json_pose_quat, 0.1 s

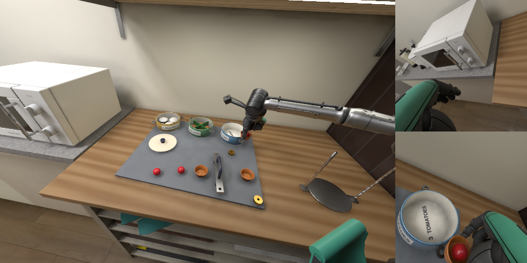R 522 -436 97, 0 0 -100, 57 -82 0, 26, tips 15 19 124, 15 77 125, 7 44 66, -10 41 59, -22 41 54. L 417 331 314, 0 0 -100, -98 -17 0, 96, tips 15 12 123, 21 -106 124, 4 -106 125, -13 -107 122, -28 -104 102. Base. Camera 148 -34 461, 74 -32 -59, -36 -93 5
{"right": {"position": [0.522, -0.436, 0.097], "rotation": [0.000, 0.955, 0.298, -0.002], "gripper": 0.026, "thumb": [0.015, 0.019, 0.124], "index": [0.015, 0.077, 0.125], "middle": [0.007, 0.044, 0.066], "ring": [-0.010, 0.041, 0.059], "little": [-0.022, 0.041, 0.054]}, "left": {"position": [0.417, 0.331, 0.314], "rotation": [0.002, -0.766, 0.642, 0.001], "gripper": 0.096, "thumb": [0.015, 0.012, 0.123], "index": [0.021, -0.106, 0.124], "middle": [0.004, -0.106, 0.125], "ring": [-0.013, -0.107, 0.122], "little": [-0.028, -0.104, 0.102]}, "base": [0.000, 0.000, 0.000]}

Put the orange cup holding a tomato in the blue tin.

{"right": {"position": [0.590, -0.434, 0.094], "rotation": [0.002, 0.973, 0.230, 0.001], "gripper": 0.012, "thumb": [0.016, 0.026, 0.124], "index": [0.016, 0.071, 0.125], "ring": [-0.010, 0.041, 0.060], "little": [-0.021, 0.040, 0.055]}, "left": {"position": [0.418, 0.331, 0.313], "rotation": [0.001, -0.766, 0.643, 0.001]}}
